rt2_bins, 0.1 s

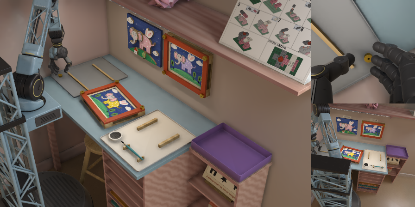R 463 442 71, 0 1 -100, -76 65 0, 34, tips 0 -30 175, 30 28 179, 0 28 178, -30 28 178. Base. Camera -567 -1775 1482, 52 63 -58, 77 -64 0

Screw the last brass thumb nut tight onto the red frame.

0 128 135 129 129 127 161 197 128 128 128 128 128 128 128 128 128 128 128 128 128 128 128
